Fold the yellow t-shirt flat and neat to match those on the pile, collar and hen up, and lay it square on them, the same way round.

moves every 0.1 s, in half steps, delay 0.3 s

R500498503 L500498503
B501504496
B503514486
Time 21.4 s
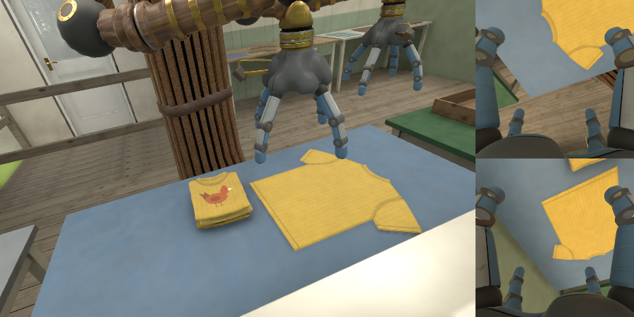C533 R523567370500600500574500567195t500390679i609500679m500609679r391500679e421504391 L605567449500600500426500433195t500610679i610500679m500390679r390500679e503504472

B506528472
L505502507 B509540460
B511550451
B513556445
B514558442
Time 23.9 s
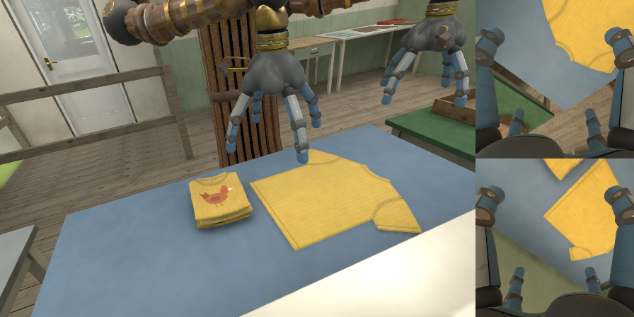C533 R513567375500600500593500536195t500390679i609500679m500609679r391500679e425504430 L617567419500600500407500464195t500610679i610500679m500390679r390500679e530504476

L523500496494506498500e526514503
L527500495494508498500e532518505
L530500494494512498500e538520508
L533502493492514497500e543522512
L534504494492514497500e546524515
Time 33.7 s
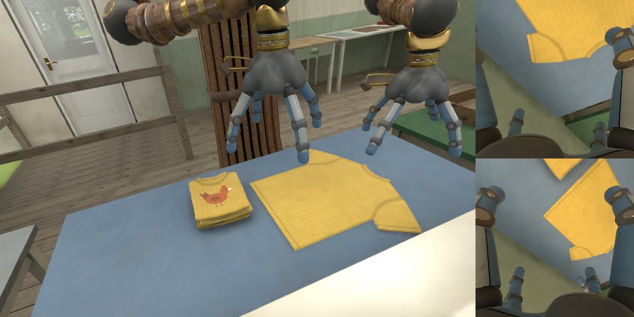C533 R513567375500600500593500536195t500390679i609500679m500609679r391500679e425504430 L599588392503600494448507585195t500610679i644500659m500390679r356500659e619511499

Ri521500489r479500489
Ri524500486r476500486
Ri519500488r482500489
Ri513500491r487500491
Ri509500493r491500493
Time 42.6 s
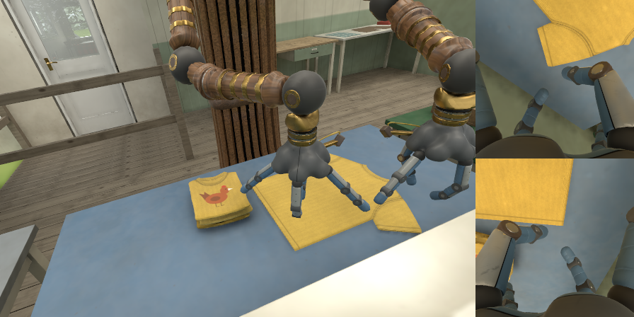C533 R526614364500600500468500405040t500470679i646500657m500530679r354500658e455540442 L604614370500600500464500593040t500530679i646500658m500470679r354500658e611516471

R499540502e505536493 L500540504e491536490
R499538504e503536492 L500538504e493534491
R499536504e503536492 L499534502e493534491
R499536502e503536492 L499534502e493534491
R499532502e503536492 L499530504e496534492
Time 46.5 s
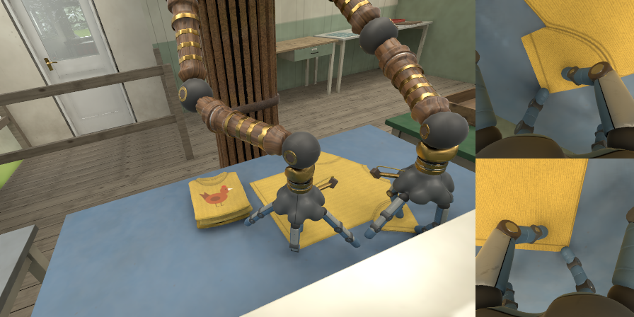C533 R525644364500600500468500405039t500471679i646500657m500530678r354500658e457561442 L604644371500600500464501593038t500529679i646500658m500471679r354500658e607537469

R499504502498500499500
R499504504t500503501m500497501 Lt500497501m500502501
R500504506t500504500m500496500 L497506508t500496501m500504501
R502504507t500505500m500495500 L497506509t500495500
R502506507t500505500m500495500 L498506510t500495500m500505500
R501504509t500504500m500495500 L498506510t500495500m500505500
R501504509t500504500m500496500 L496506511t500496500
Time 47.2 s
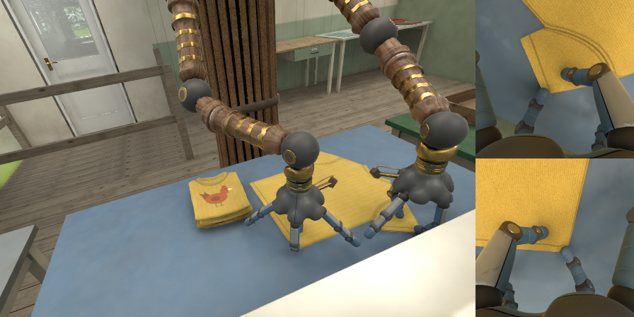C533 R525644364500600500468500405033t500474679i646500657m500526679r354500658e457561443 L604644371500600500464500593032t500525679i646500658m500474679r354500658e607538470

R501504509t500504500m500496500 L496506511t500496501m500504501
R501504509t500503501m500496501 L498504510t500497501m500503501
R501504509t500503501m500496501 L498504510t500497501m500503501
R501504509t500503501m500496501 L498506510t500496500m500504500
R501504509t500504500m500495500 L498504510t500496500m500504500
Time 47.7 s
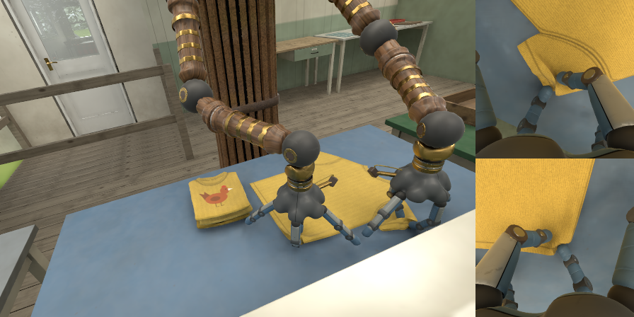C533 R526644365500600500468500405019t500481678i646500657m500520678r354500658e457562444 L604644372500600500464500593017t500517678i646500658m500481678r354500658e608539472

R501504509t500504500m500495500 L497504509t500496501m500503501
R501504509t500504500m500495500 L497504509t500497501m500503501
R501504509t500503501m500496501 L498504512t500496501m500503501
R501504509t500504500m500495500 Lt500495500m500505500
Rt500505500m500500499 L497506508t500494501m500500499
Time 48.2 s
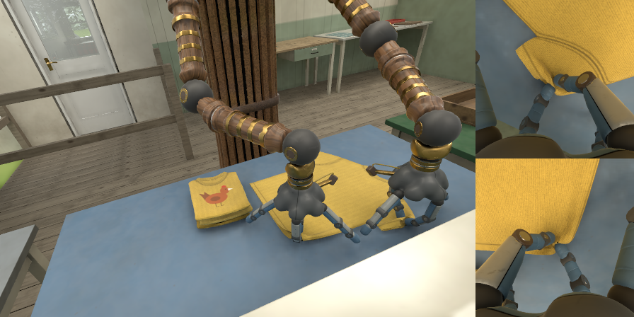C533 R526644367500600499468500405003t500489678i646500657m500512679r354500658e456563445 L603644374500600500464500593002t500510679i646500658m500488678r354500658e609540474

Rm500500499 Lt500490495i499500501m500514493r501500501
Rt500510494i499500501m500484491r502500502 Lt500478484i494500505m500533478r507500506
Rt500520485i495500504m500466477r507500506 Lt500468474i493500506m500547462
Rt500530476i492500507m500452461 Lt500466472i492500506m500548459r508500506
Rt500532475i492500507m500453459r508500506 Lt500465473i492500506m500547460r508500506
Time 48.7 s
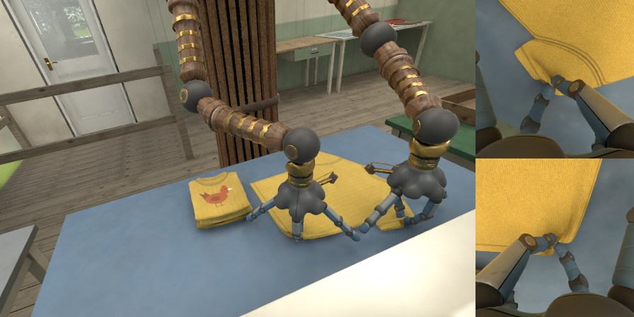C533 R527644368500600499468499405001t500492680i646500658m500513680r354500658e456563446 L603643375500600499464501593000t500506681i646500658m500486680r355500658e610541475

Ri492500506r508500506 Li492500506r508500506
Ri492500506r508500506 Li492500505r508500505
Ri492500505r508500505 Li492500505r508500505
Ri492500505r508500505 Li492500505r508500505
Ri493500504r508500505 Li492500505r508500505
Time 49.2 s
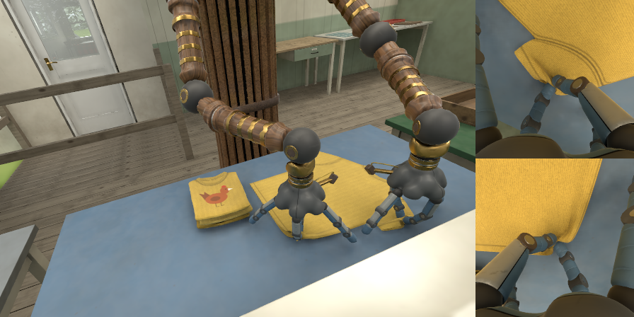C533 R527644368500600499468499405000t500492679i635500666m500510679r365500666e456563446 L603643375500600500464501593000t500507680i633500667m500488679r367500668e610541475

R499502504500498500500i493500504r508500505 L498498506i491500505r509500505
R498494506498490499500i493500504r508500504 L497478509497500501500r506500503
R498486506498482499500i494500503 L497460514496500499500i495500502e530506524
R497480508496480499500e486500497 L496452518494500498500i496500501r503500501e531504526
R497478509494480498500i497500501r504500502 L492454521494500498500i497500501r503500501
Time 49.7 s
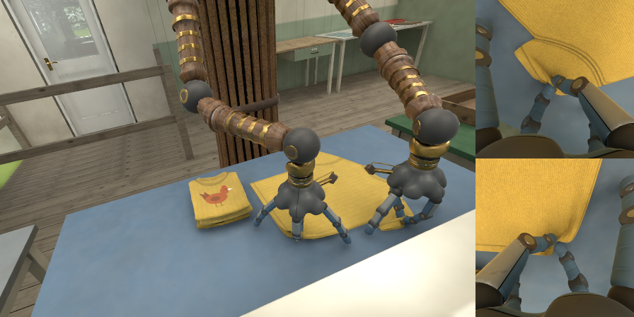C533 R527644368500600499469499405000t500492679i624500673m500510680r377500674e456564446 L602643375500600499464501593000t500507680i621500675m500488680r379500675e611542477

R496480511496478499500i497500501 L492458523496500499500r503500501
R497484509496478500500i496500501r503500501 L492462523496500499500
R495486507496480500500i497500501 L491464524496500499500
R495486509496480500500 L490466526496500499500
R496486511496480500500 L488466527496500499500
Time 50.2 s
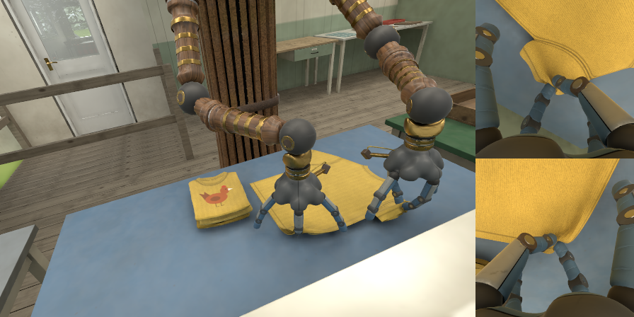C533 R526639370502600495489496401000t500492679i618500676m500510680r384500677e452565449 L601631380502600494464506593000t500507680i616500677m500488680r384500677e619546487

R495488513496480500500 L488468532494500498500
R495488513496480500500 L487472534e510512529
R496488511496480500500 L487474534496500499500e509510527
R496490511496480500500 L485474535496500499500e505512527
R493490512494480500500 L484478537496500499500e502516530
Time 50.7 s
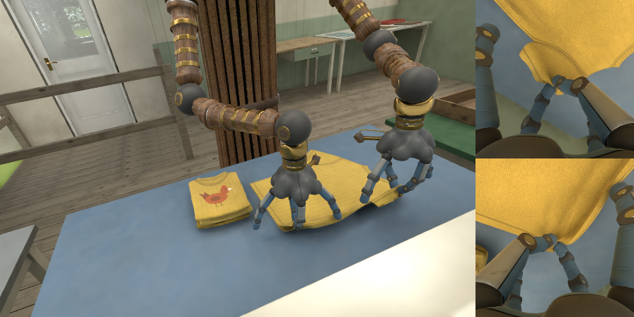C533 R525636371503600492506492401000t500492679i615500677m500511680r385500677e450567452 L599623386504599490464511593000t500507680i616500677m500488680r385500677e621550495

R494492515496480500500 L485480539495500496500e501516532
R494492515496480500500 L485482541
R494494515495480502500 L482488542496500499500
R494496515495482502500 L483494545496500499500
R494500515495482502500e489504513 L483502545496500499500
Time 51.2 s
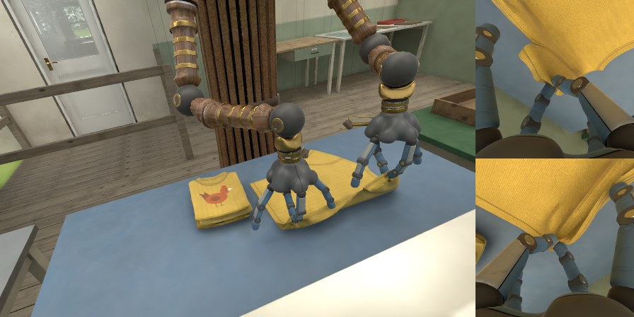C533 R524633375505599488527487405000t500492679i615500677m499511680r385500677e446570458 L595616397506599484465517592000t500507680i616500677m500488680r385500677e623556508

R493502512496484500500e490502511 L486506538496500499500
R497502508497490501500 L490504520
R499500504
R498500499500500500500
hold
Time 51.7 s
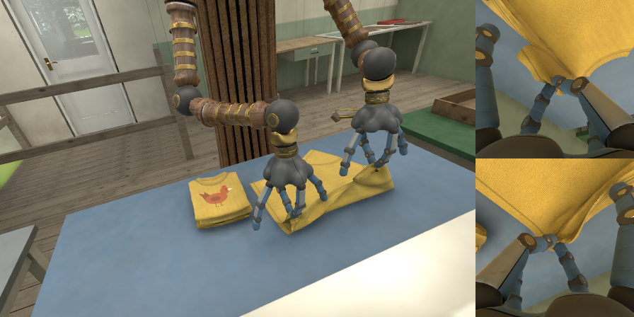C533 R523633378506599484542483411000t500492679i615500677m499511680r385500677e444571462 L591615406507598480465521591000t500507680i616500677m500488680r385500677e620561518

hold
hold
R499498504
hold
hold
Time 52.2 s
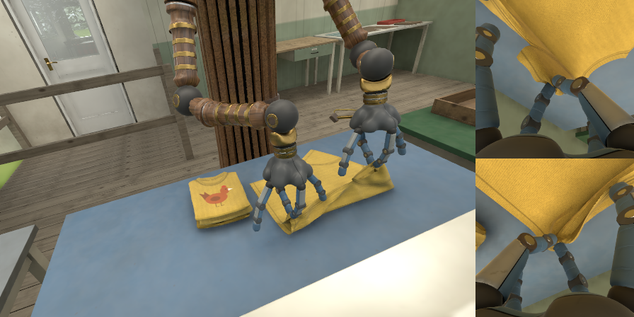C533 R523633378506598484543483412000t500492679i615500677m499511680r385500677e444571463 L591615407507598481465520591000t500507680i616500677m500488680r385500677e620561518

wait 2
R496500505497492497500 L494504515494500498500
R495500509491486495500 L490508528491500497500
R493500512489484494500 L487510534489500496500e490518543
R493500512492482493500 L488512532491500495500
R495504509492482493500 L490516528491500495500
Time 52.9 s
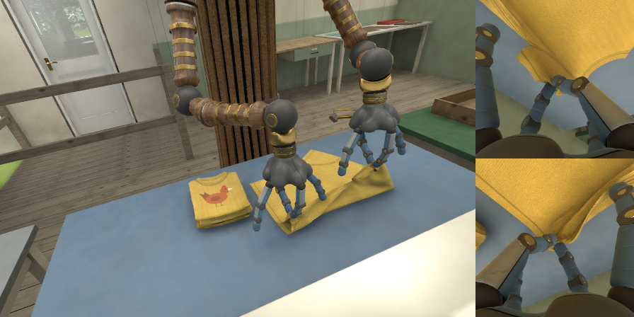C533 R523633378508598483545482413000t500492679i615500677m499511680r385500677e444572464 L590616408507598479465522591000t500507680i616500677m500488680r385500677e619562520

R495506507491484495500 L488518526491500497500
R495506509491484495500 L488518526491500497500
R497504509492484493500 L491516524491500497500
R494506511492486493500 L491518524492500497500
R495506509492488493500 L491522524492500497500
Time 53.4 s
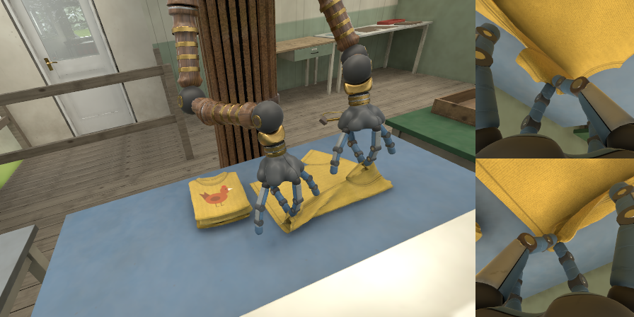C533 R522634380518596477558471424000t500492679i615500677m499511680r385500677e446577480 L587621416511595469466533588000t500507680i616500677m500488680r385500677e616567535

R497504508492490493500e588504569 L492524523492500497500
R497506509491490495500e603498568 L492524521492500497500
R498510512491488495500t500531476e579494551 L493524519492500497500
R493508508491488495500e544494531 L493526519492500497500
R493510506493488495500e523496519 L492526516492500497500
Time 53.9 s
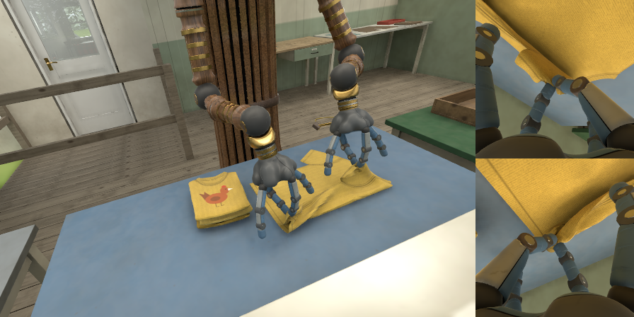C533 R521635381527592473564462433000t500492679i615500677m499511680r385500677e460579495 L585626421514592463467540585000t500507680i616500677m500488680r385500677e617567543

R494510504494490493500 L491526514492500497500
R492510504494492493500 L493526512492500497500
R496510505494490493500 L493526512492500497500
R496512505494490493500 L496528511492500497500
R497510503494490493500 L496528511492500497500
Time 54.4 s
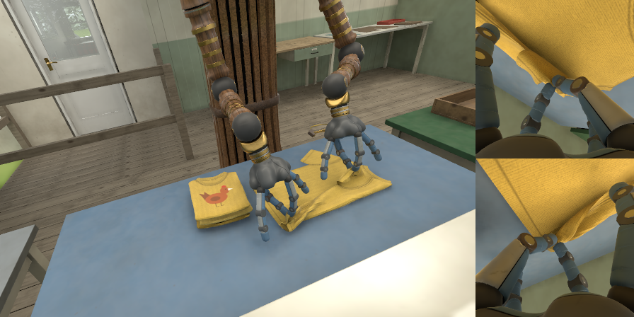C533 R520638382536589471569454444000t500492679i615500677m499511680r385500677e474577505 L584633425516588456468547582000t500507680i616500677m500488680r385500677e619566549

R497506501498494495500 L497516508
L499504504
hold
hold
L497498501
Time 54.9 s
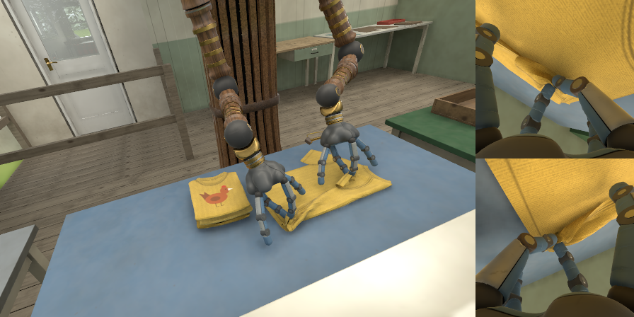C533 R520641383544585470570447452000t500492679i615500677m499511680r385500677e475577507 L583640428519585451469553579000t500507680i616500677m500488680r385500677e620565552

hold
L498498499
L496498499
L496500499
hold
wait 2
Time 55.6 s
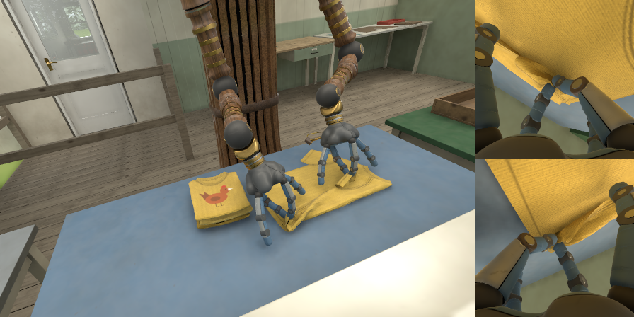C533 R520641383544585470570447452000t500492679i615500677m499510680r385500677e475577507 L582640427518585451469553579000t500507680i616500677m500488680r385500677e620565552

L499498502
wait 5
L499498497
L500500494
L503500492
L503500492
hold
